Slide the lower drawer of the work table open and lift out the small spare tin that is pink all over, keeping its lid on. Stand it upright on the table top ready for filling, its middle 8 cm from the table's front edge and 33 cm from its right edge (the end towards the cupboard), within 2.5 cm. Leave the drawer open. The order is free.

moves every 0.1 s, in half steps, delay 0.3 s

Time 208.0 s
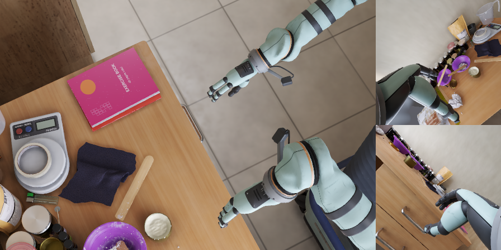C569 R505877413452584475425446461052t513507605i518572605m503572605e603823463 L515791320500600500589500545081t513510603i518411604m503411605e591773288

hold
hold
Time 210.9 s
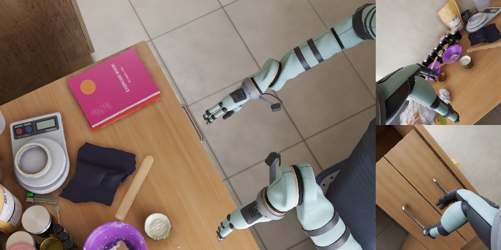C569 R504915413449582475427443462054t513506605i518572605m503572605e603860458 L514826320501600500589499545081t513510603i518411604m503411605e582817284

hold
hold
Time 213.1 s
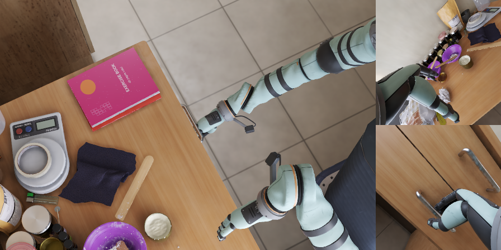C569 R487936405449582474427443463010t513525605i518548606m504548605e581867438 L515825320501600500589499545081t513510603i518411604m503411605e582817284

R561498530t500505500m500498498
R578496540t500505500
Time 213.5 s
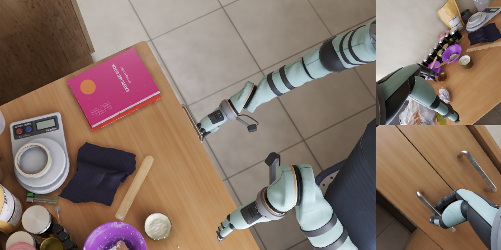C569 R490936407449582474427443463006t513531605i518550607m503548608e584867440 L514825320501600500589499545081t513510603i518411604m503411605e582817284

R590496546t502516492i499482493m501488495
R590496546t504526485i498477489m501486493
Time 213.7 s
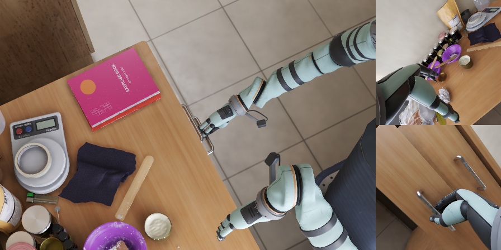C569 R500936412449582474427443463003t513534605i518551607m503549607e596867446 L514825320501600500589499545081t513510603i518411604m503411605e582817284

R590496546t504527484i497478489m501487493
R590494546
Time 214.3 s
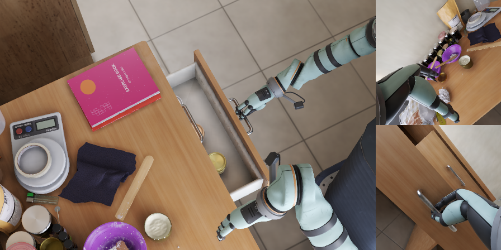C569 R526937425449582474427443462000t513538603i518545605m501543605e615862453 L514825320501600500589499545081t513510603i518411604m503411605e582817284

R586490543e547474509
R578490540e541476508
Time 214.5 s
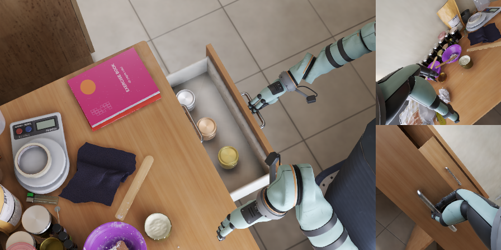C569 R535937430449582474427443463000t513538603i518545605m504542605e621860455 L514825320501600500589499545081t513510603i518411604m503411605e582817284

R561490532
R544490523
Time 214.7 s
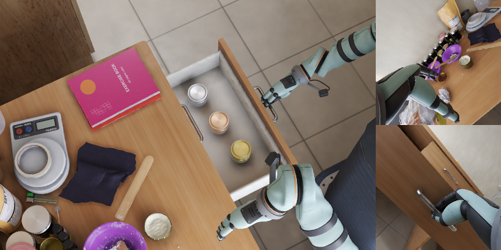C569 R544937435449582474427443462000t514538603i518546605m505542605e627857456 L514825320501600500589499545081t513510603i518411604m503411605e582817284

R525490513
hold
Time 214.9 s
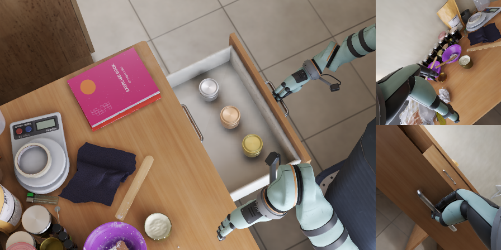C569 R553937439449582474427443463000t514538603i518545605m505542605e631854457 L514825320501600500589499545081t513510603i518411604m503411605e582817284

R506490505
hold
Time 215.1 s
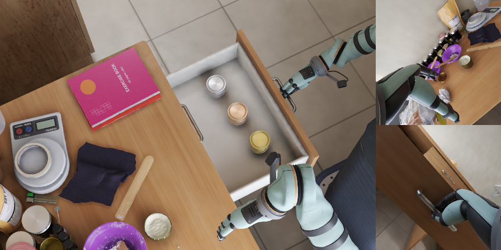C569 R557937441449582474427443463000t514538603i518545605m505542605e633853457 L514825320501600500589499545081t513510603i518411604m503411605e582817284

Rt502519490i499484493m500494497
Rt500507497i500494498m500498499
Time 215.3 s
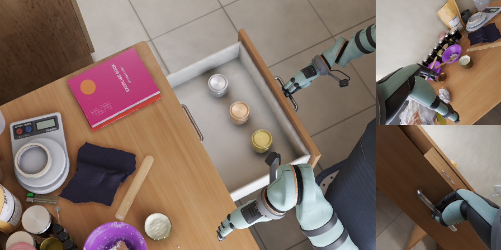C569 R558937441449582474427443463000t514538603i518545605m505542605e634853457 L514825320501600500589499545081t513510603i518411604m503411605e582817284

R506488505t500499500i501500500m500501500
Rt500499500i502501500
Rt500499499i500501499m500501499
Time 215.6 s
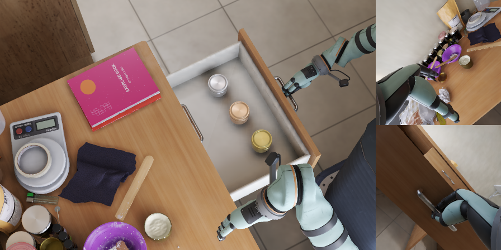C569 R558937441449582474427443462000t514538603i516546605m505542605e633853457 L514825320501600500589499545081t513510603i518411604m503411605e582817284

R506492503t500499499i500501499m500501499
Rt500496500i500504500m500506499
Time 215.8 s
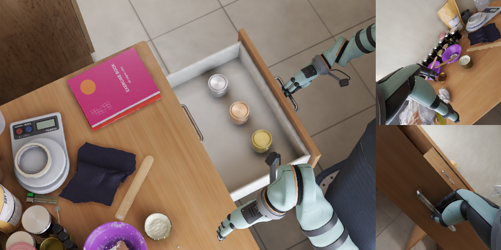C569 R558937442449582474427443463000t514535603i518548606m505544606e634853457 L514825320501600500589499545081t513510603i518411604m503411605e582817284

Rt499487501i500511500m499513499
R506494503t499483501i500514499m499515498
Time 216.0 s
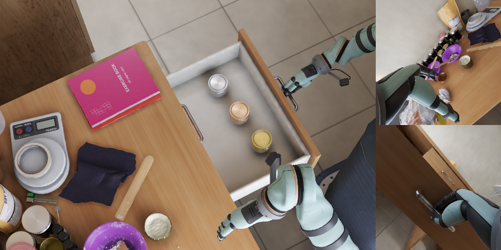C569 R558936442449582474427443463001t514534603i518549605m505547606e634853458 L515825320501600500589499545081t513510603i518411604m503411605e582817284

R512482505t499488501i500508500m499511499
R517466508t500495500i500502500m499503500
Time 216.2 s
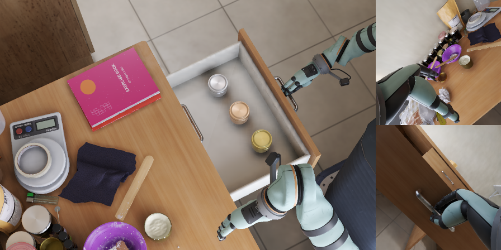C569 R558936442449582474427443463011t513529603i518554606m505553606e634852458 L515825320501600500589499545081t513510603i518411604m503411605e582817284

R517444508502500496500t500499500
R512424505503502490500m500498501
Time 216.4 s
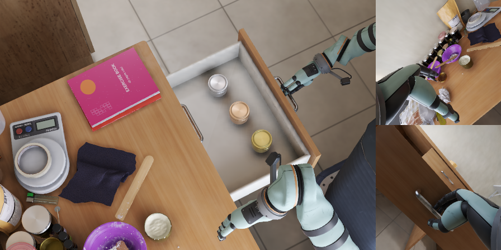C569 R559935443449582474427443463030t513519604i518562605m504562604e636851458 L515825320501600500589499545081t513510603i518411604m503411605e582817284

R498410500505504486500
R483408494508506483500m500499500
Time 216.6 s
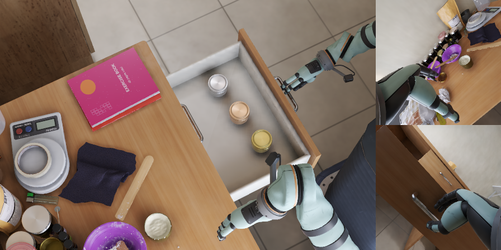C569 R561931443449582475427443462031t513518604i518561605m504562605e637849459 L515825320501600500589499545081t513510603i518411604m503411605e582817284

R463426486508506479500
R446450476509508475500
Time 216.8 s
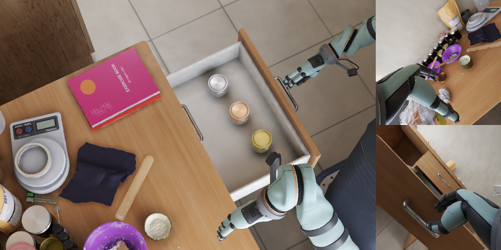C569 R562922444453585477423448462031t513518604i518561605m504561605e643842463 L515825320501600500589499545081t513510603i518411604m503411605e582817284

R431474471511508473500
R423490468511508471500
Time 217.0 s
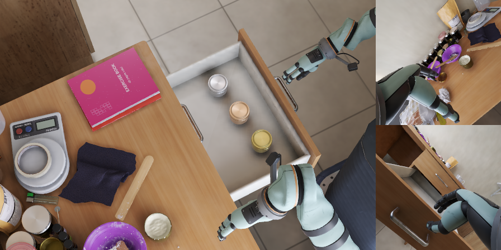C569 R557911443462591482417458462030t513518604i518561605m504561605e644831470 L515825320501600500589500545081t513510603i518411604m503411605e582817284

R423498468511510473500
R429498470513508475500
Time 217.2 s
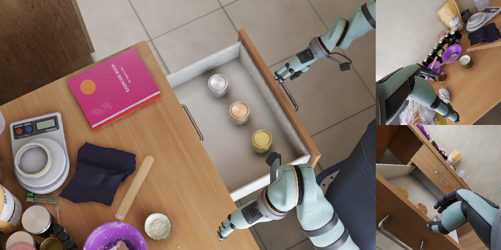C569 R550909439471595487412468464030t513518604i518561605m504561605e636830476 L515825320501600500589499545081t513510603i518411604m503411605e582817284

R446496478510504481500
R465496486505504488500
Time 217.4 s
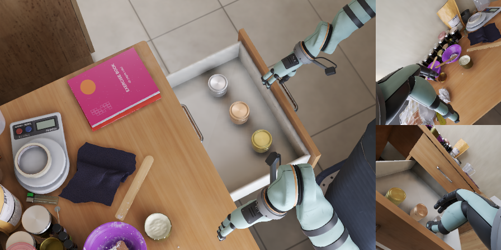C569 R544909437479597490409477465030t513518604i518561605m504561605e630830479 L514825320501600500589499545081t513510603i518411604m503411605e582817284

R484496494
R498496498502500498500
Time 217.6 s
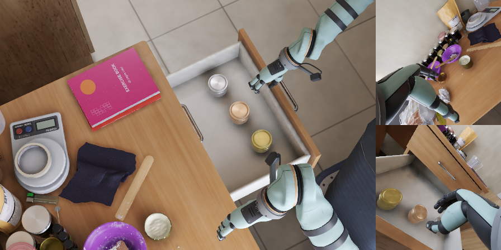C569 R536909434488599495407487467030t513518604i518561605m504561605e617832482 L514825320501600500589499545081t513510603i518411604m503411605e582817284

hold
hold
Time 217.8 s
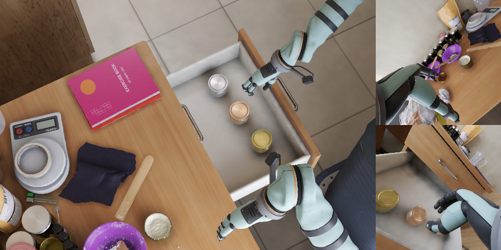C569 R533909433491600496406491468030t513518604i518561605m504561605e610832483 L514825320501600500589499545081t513510603i518411604m503411605e582817284

R490506495500500498500t500497500i500503500m500504500
R477518490502502496500t500491500i500509500m500509500
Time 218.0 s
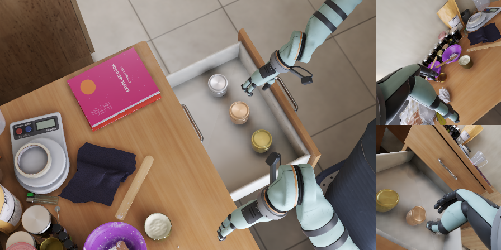C569 R533909433492600497406491468030t513518604i518561605m504561605e609832483 L515825320501600500589500545081t513510603i518411604m503411605e582817284

R465536484503504492500t500486500i500514500m500514500
R460550482503502490500t500483500i500516500m500516500
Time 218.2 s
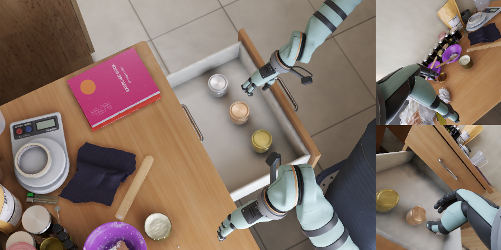C569 R533910432492600497406492468030t513518604i518561605m504561605e609832483 L515825320501600500589499545081t513510603i518411604m503411605e582817284

R465558484505502492500t500482500i500517500m500517500
R475558487t500485499i500514499m500515500
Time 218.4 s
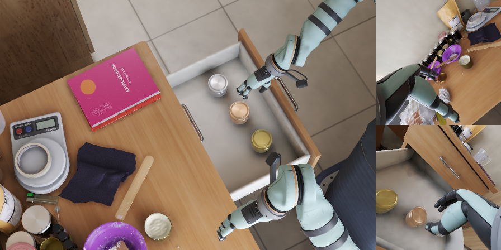C569 R529913431494600498405494469041t513513604i518567605m504567605e605835482 L515825320501600500589499545081t513510603i518411604m503411605e582817284

R487544491500500498500
R494528495500500498500t500496499
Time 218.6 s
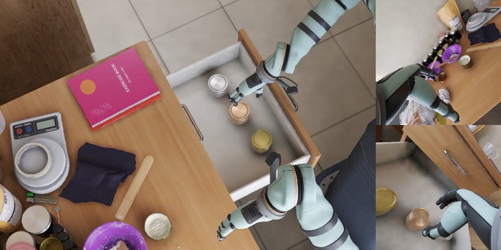C569 R525920429498600499405498470063t512502605i518578606m503577605e599839479 L514825320501600500589499545081t513510603i518411604m503411605e582817284

R498512498
hold
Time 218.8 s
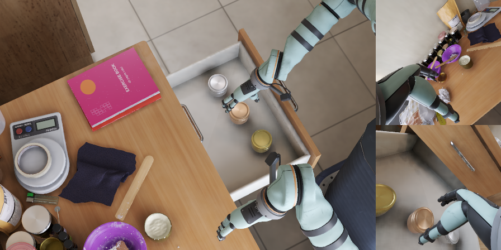C569 R522926428499600500405499470081t512492604i518588605m503587606e595844475 L514825320501600500589499545081t513510603i518411604m503411605e582817284

hold
R502510500t500502501i500497501m500498500
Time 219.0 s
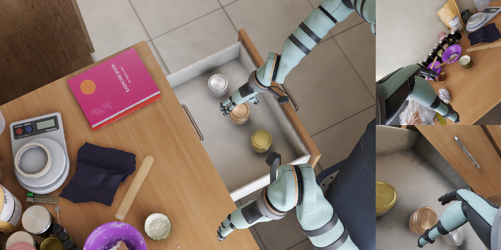C569 R522929428500600500405500470081t512490603i518589604m503589605e594846473 L515825320501600500589500545081t513510603i518411604m503411605e582817284

R502526500t500504501i500495501m500495500
R502538500t500505501
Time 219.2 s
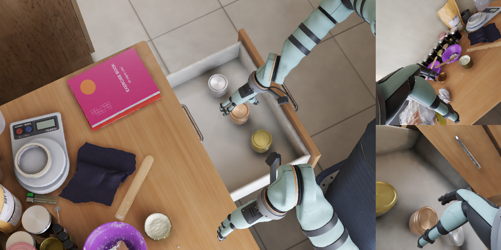C569 R522929428500600500405500470081t512490603i518589604m503589605e594846473 L515825320501600500589499545081t513510603i518411604m503411605e582817284

R502546500t500505501i500495500m500495500
R502538500i500496500m500495500
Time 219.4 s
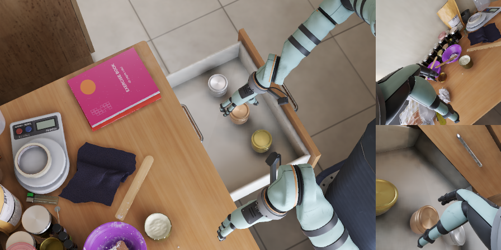C569 R522932428500600500405500470081t512490604i518587605m503588605e594847473 L515825320501600500589499545081t513510603i518411604m503411605e582817284

R500524498t500503500i500496500m500495500
R502510498t500503500i500496500m500495500
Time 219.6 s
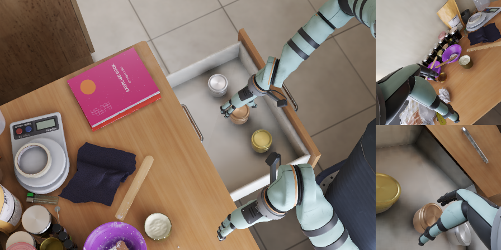C569 R522937428500600500405500470078t512493604i518583606m503585605e593849471 L515825320501600500589499545081t513510603i518411604m503411605e582817284

R502500500i500496500m500495500
Rt500502499i500496500m500495500
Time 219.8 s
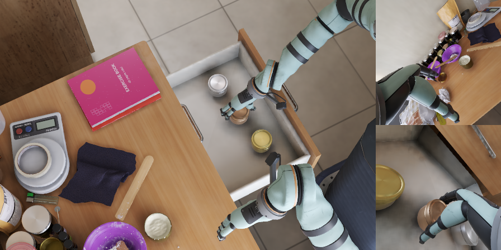C569 R522941428500600500405500470073t512496605i518580606m504582605e593852468 L515825320501600500589499545081t513510603i518411604m503411605e582817284

Rt500503500i500496500m500495500
Rt500504500i500496500m500495500
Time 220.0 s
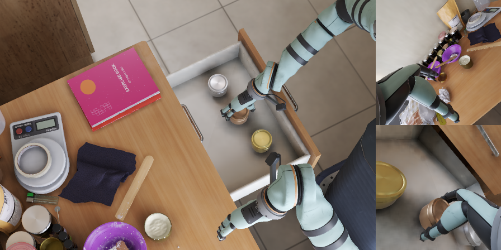C569 R522942428500600500405500470066t512499605i518577606m504578605e593853467 L515825320501600500589499545081t513510603i518411604m503411605e582817284

Rt500504500i500496500m500495500
Rt500504500i500496500m500495500
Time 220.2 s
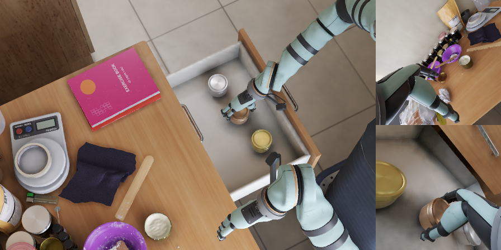C569 R522942428500600500405500470062t512500605i518575606m504575605e593853467 L515825320501600500589499545081t513510603i518411604m503411605e582817284

R502496498t500501500i500496500m500495500
Rt500499500i500499500m500500499
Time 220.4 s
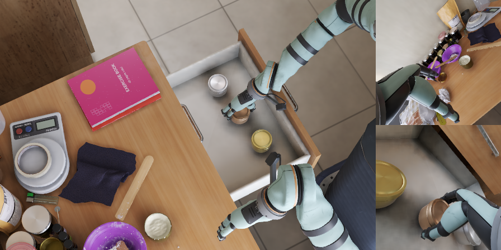C569 R522942428500600500405500470058t512502605i518573606m504572605e593853467 L515825320501600500589499545081t513510603i518411604m503411605e582817284

R502494500t500506500i500498500m500499499
R500478500t501514500i500494500m500497500
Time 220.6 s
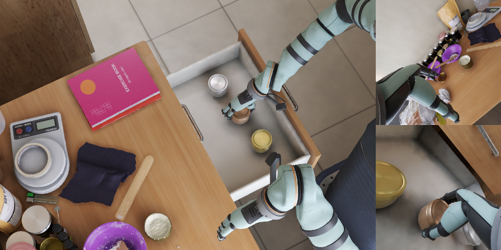C569 R522942428500600500405500470055t513503605i518571606m504570606e593853467 L515825320501600500589499545081t513510603i518411604m503411605e582817284

R498458498t501518499i500490499m500494499e494478521
R493438491e489470527
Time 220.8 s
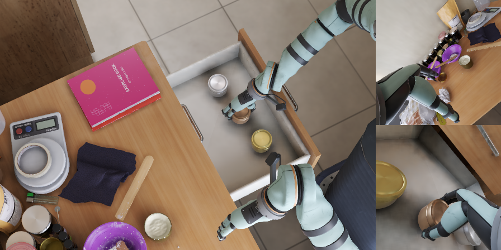C569 R522942428500600500405500470056t513502605i518570606m504570605e593853467 L515825320501600500589499545081t513510603i518411604m503411605e582817284

R485424486t500516499i499488499m500491499
R476414479
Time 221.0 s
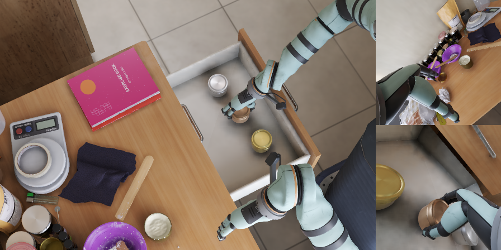C569 R521938428500600500405500470052t513506605i518570606m503571605e593851469 L515825320501600500589499545081t513510603i518411604m503411605e582817284

R473408473
R473404467t500517499
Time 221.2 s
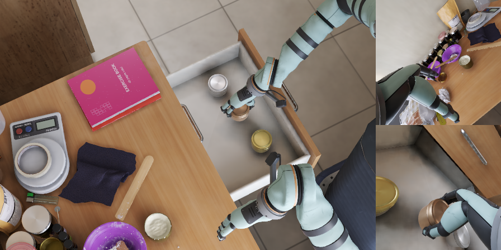C569 R520930426500600500405500470052t513506605i518570605m503570605e591847472 L515825320501600500589499545081t513510603i518411604m503411605e582817284

R475404465
R480402464
